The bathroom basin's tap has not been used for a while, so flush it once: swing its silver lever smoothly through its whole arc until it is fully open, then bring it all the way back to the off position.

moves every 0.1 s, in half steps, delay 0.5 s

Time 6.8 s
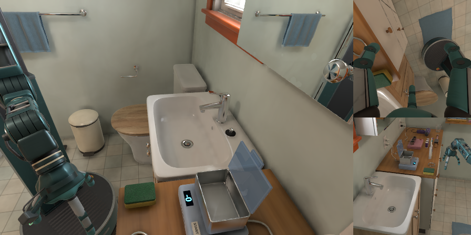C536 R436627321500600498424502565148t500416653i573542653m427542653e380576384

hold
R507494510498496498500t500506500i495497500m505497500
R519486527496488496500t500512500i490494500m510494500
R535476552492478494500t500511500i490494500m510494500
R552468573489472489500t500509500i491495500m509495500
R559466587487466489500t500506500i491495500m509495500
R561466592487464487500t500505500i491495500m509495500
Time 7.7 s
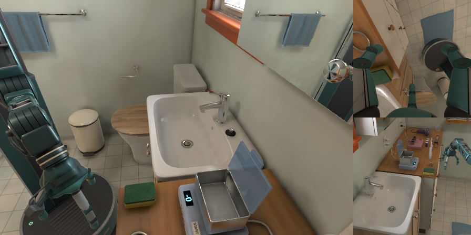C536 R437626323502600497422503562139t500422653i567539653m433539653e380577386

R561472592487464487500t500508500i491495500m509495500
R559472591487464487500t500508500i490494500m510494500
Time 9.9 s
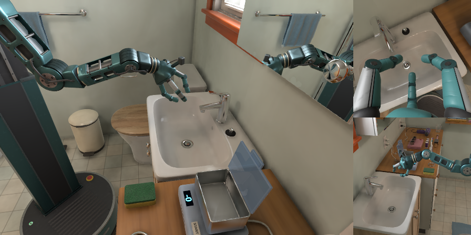C536 R510599427564577494445540427048t500467653i528516653m472516652e397574410

R525504511496490496500
R510500503
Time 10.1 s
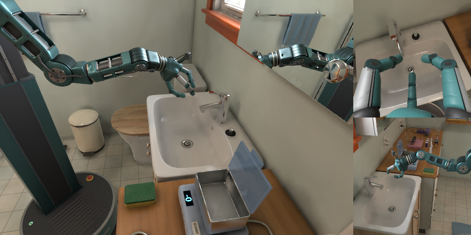C536 R517598436568573499456539419048t500467653i528516653m472516652e403571413

hold
R500498500
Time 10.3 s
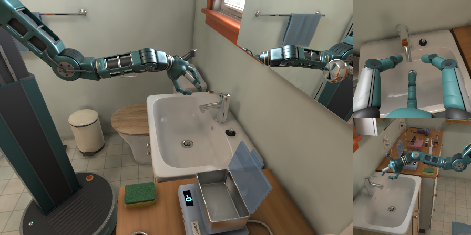C536 R524598442570571503466537414049t500467653i528516653m472516652e410566415

hold
hold
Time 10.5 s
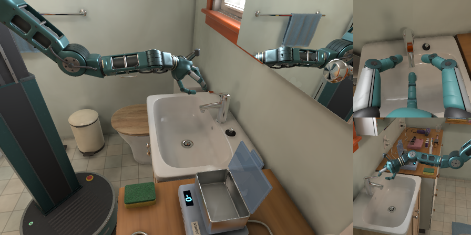C536 R528599444571570506472536411049t500467653i528516653m472516652e415562416

hold
R500498500e500508498
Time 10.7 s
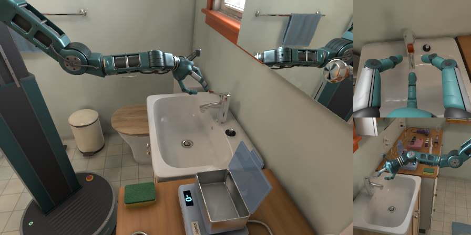C536 R528599444572570506472536411049t500467653i528516653m472516652e417561416

Re500518498
R500498500500498500500e500528498
Re500532498
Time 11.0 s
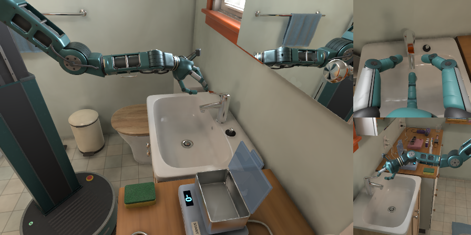C536 R528598445572570506472536411049t500467653i528516653m472516652e417561416

Re500536500
Re502538500
Re502538500
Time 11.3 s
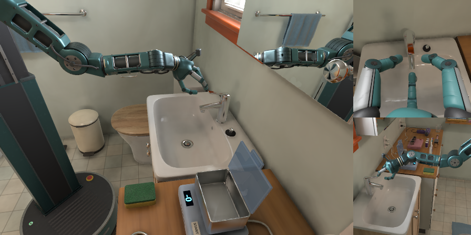C536 R528598445572570506472536411049t500467653i528516653m472516652e417561416

Re504538500
R500500500e504534500
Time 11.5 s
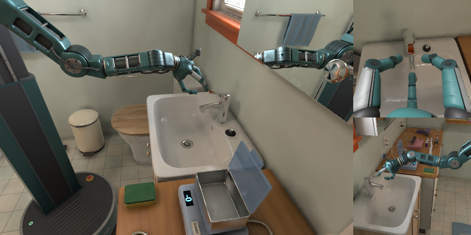C536 R528598445572570506473536411049t500467653i528516653m472516652e417564416

Re504530500
Re504524500
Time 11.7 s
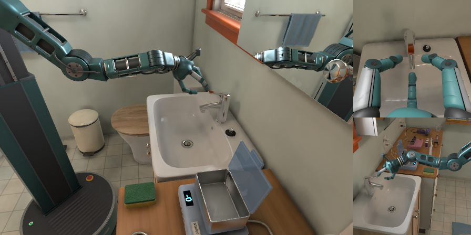C536 R528598445572569506473536411049t500467653i528516653m472516652e417568416

R500502500e502520500
hold
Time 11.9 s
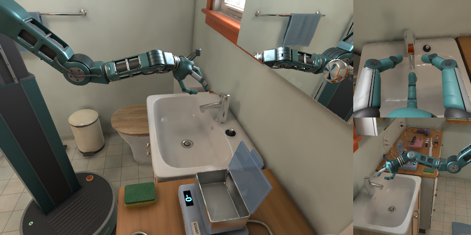C536 R528598445572569506473536411049t500467653i528516653m472516652e417572416

hold
hold
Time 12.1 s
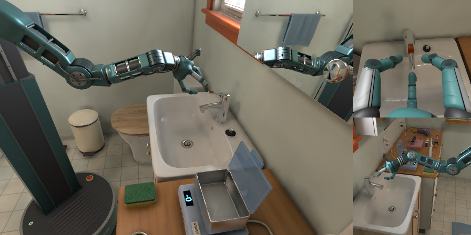C536 R528598445572569506473536411049t500467653i528516653m472516652e418575416

hold
R510514501500500498500t500501500i498499500
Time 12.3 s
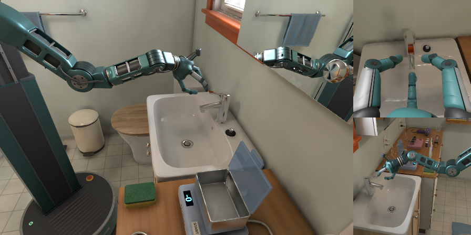C536 R528598445572569506473536411049t500467653i528516653m472516652e418578416

R524526503500500494500t500505500i495497500m504498500
R538532506500500492500
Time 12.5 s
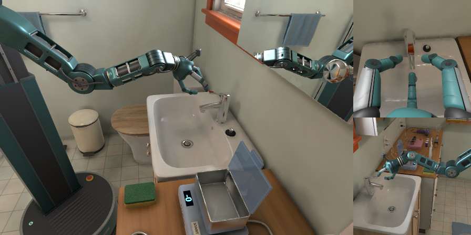C536 R528599445572570506473536411049t500467653i528516653m472516652e419579416

R546530507500500492500t500505500i495497500m504498500
R546522507500500492500t500505500i495497500m504498500
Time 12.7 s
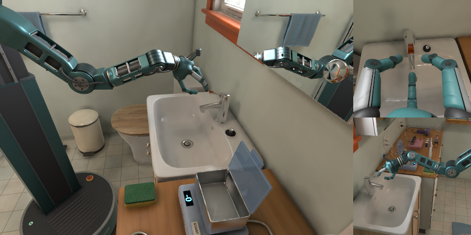C536 R528598445572569506473536411049t500467653i528516653m472516652e419579416

R540514506500500492500t500505500i495497500m504498500
R530506504t500505500i495497500m504498500
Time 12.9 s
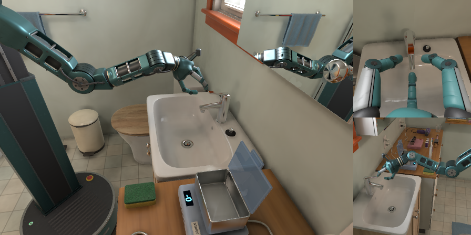C536 R529599445572569506473536411048t500467652i528516653m472516652e419579416

R520502501t500505500i495497500m504498500
R510500501500502498500t500505500i495497500m504498500
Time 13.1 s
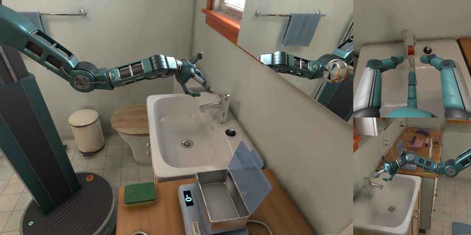C536 R533602445574567507474537411041t500471652i525514653m474515652e421577416

R504500500t500505500i495497499m504498500
Rt500505500i495497499m504498500
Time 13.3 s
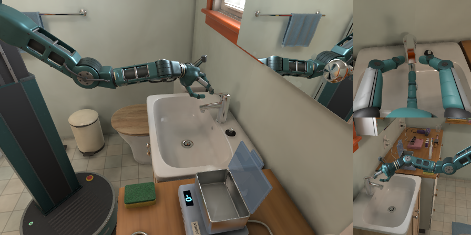C536 R538605446576565507475538411036t500474652i522513653m476514652e424573417

Rt500499500i499499500m504498500
R500502500m504498500
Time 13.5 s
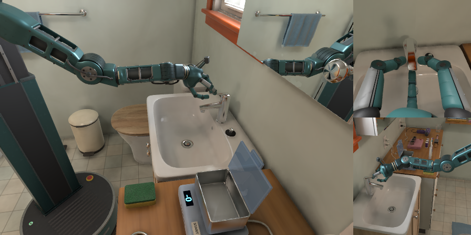C536 R541606447577564507476538411030t500477652i519511653m479512652e427570417

Rt500499499m504498500
Rm504498500
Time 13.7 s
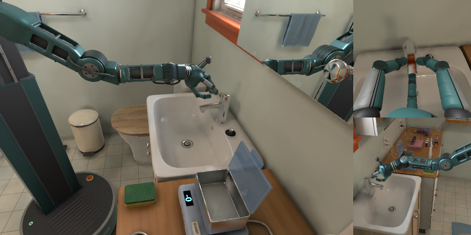C536 R543606446577563506476539411024t500480653i516509653m481511652e429568418

Rm504498500
R502498500500498502500m504497500
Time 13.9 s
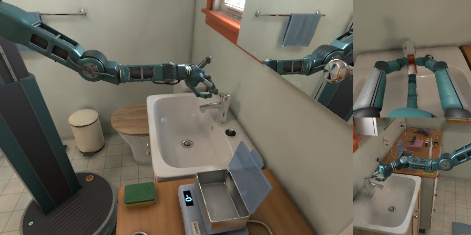C536 R543606447578563506475539411021t500482653i515509653m482510652e429568418

R504492500500500504500t500503499i495497498m504498498
R508486500500500506500t500508497i488493494m509495494
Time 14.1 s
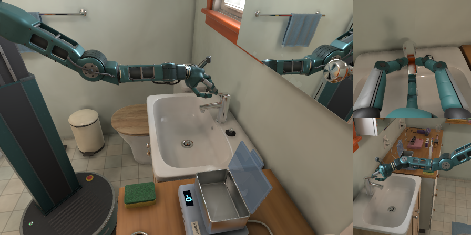C536 R543606447578563506475539411019t500481653i515508653m485509652e429568418

R512480503500500508500t500509496i487492493m512493492
R512480503499500510500t500508496i486492492m514492491
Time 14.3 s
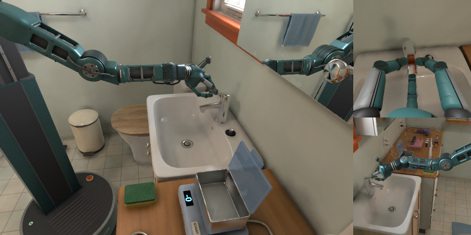C536 R543606447578563506475539411018t500481652i515508653m487508653e429568418

R512482505497500510500t500507496i486492491m514492491
R514482505497500510500t500507496i485491490m516491490
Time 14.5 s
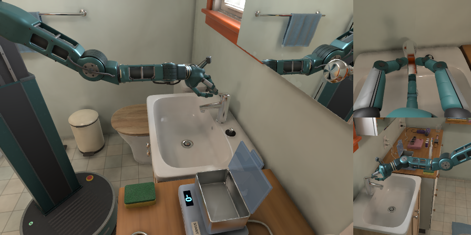C536 R543606447577564506476538411017t500481652i515509653m488507653e429567418

R514482505500500508500t500507497i485491491
R512484505i486492492
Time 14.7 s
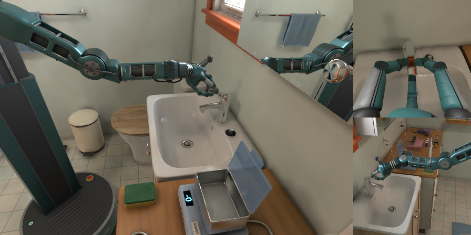C536 R544604447576565506475538411013t500484651i513507652m488507652e430566418

R508486502500500502500t500505498
R506488502t500503499
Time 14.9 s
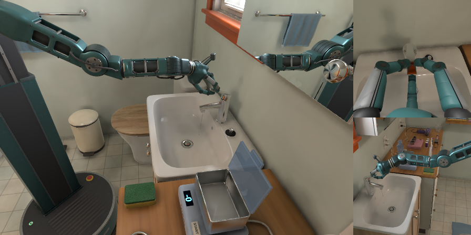C536 R545603447573568506473536411010t500487650i512507652m488507652e432563418

R504490502i488494493
Rt500501499i488494493
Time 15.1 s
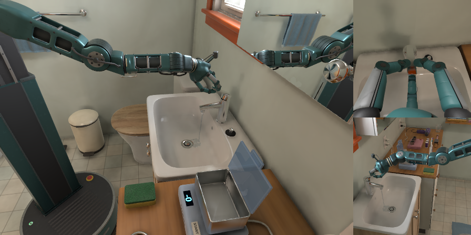C536 R546601447571570505472535411009t500487649i511506651m489507652e435558419

R504490502i488494493
Ri488495493
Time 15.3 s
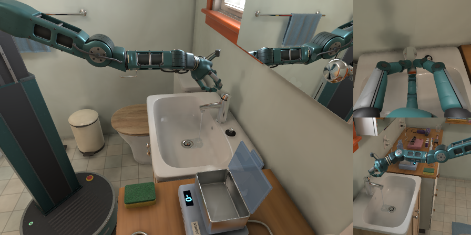C536 R547599447570571505471535411006t500490648i509505651m488507652e437555419

Rt500501500i488495493
Ri489496494
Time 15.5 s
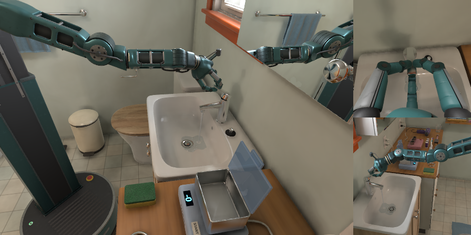C536 R547599447569572505471534410006t500491648i509505650m488507652e438553419

R502494504t500498501i492498496m514492492
R500498502t500496502i494500497m512494493
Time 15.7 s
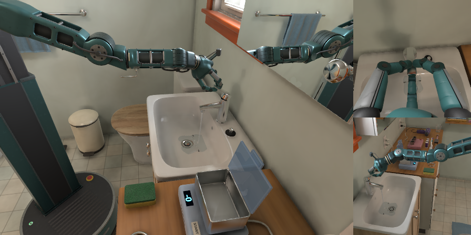C536 R547599447569572505471534410006t500491648i509505650m487507652e438553419

R496506502500500494500t500495502i495501498m511494494
R490514501500500492500i496501499m510495495
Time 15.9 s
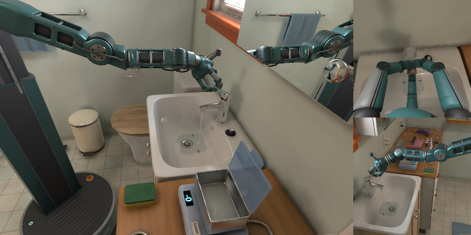C536 R547599447569572505471534410006t500491648i509505650m487507652e438553419

R486520499503500486500t500499500i496498498m507496496
R482524499503498482500t500499500i496498498m507496497
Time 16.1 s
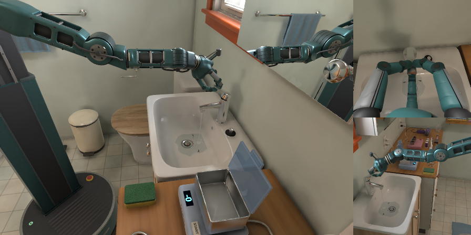C536 R547599447569572505471534410006t500491648i509505650m487507652e438553419

R482526499503500480500
R484526499505500482500i497498499m507496497
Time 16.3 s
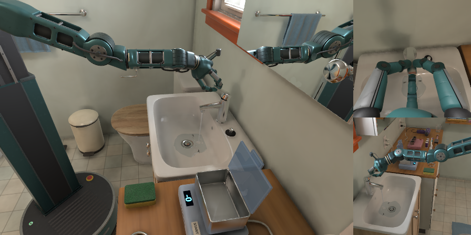C536 R547599447570572505471534410008t500488649i509505651m487507652e438553419

R488524499505500484500
R490522499503500484500m507496497
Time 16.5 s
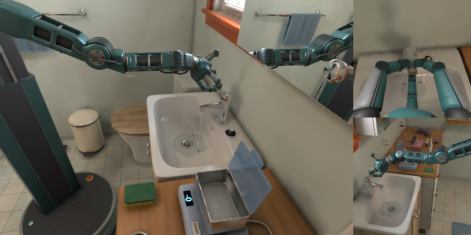C536 R547600447572570505472535410009t500487650i510506651m488507652e436557419

R492518500t500499501
R494516500500500496500
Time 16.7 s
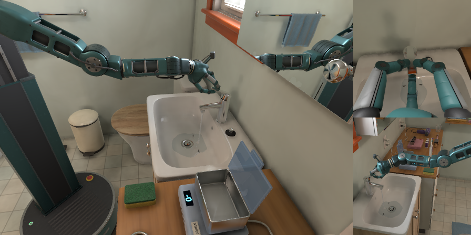C536 R545602447577563506476538411010t500486650i510506651m487507652e432563418

Ri497498498
hold
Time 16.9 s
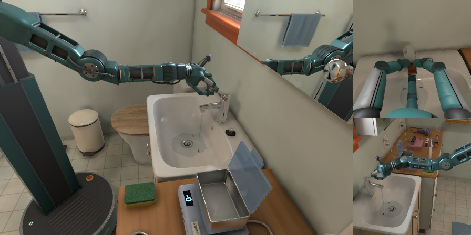C536 R544604447581558507478541411011t500486650i510506651m487507653e429567418

Rm506497497
hold
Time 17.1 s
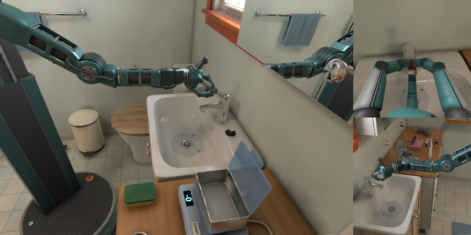C536 R543605447583555507480543412011t500486650i510506651m487507653e427570417

Ri497498499m505497497
R496510500i499499500m502499499
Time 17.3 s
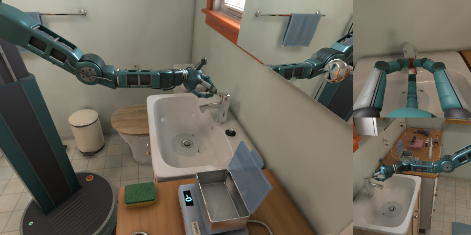C536 R543605447585553507481543412011t500485651i510506651m487507653e426571417

R492510500i501500500m499500500
R488510499502500504500t500499500
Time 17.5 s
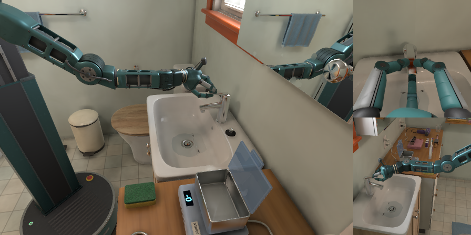C536 R543605447585552507481543412011t500485651i511506651m488507653e426571417

R484508497502500506500t500498500i501501500m499501500
R472504494500500508500t500497500i500500499m498501500
